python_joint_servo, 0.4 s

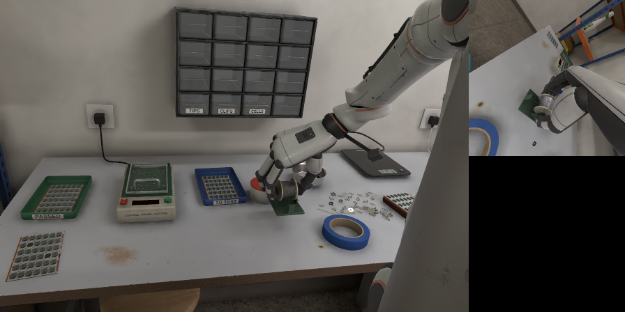R joints 17 5 120 -112 -72 60, 532 8 92, 32 0 -95, -1 100 -1, 51, tips 21 26 176, 34 98 178, 9 98 178, -14 60 80, -31 59 72. Torso joints 355. Camera -172 303 515, 89 -20 -41, -19 -98 7
arm.servo_j([0.295, 0.079, 2.086, -1.962, -1.258, 1.055])
arm.gripper.move(0.051)
arm.move_thumb(0.021, 0.026, 0.176)
arm.move_index(0.034, 0.098, 0.178)
arm.move_middle(0.009, 0.098, 0.178)
arm.move_ring(-0.014, 0.060, 0.080)
arm.move_little(-0.031, 0.059, 0.072)
torso.move(0.355)

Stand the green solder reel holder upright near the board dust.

arm.servo_j([0.092, -0.031, 2.157, -1.981, -1.136, 1.183])
arm.gripper.move(0.036)
arm.move_thumb(0.023, 0.055, 0.170)
arm.move_index(0.032, 0.082, 0.174)
arm.move_middle(0.009, 0.084, 0.173)
arm.move_little(-0.030, 0.059, 0.073)
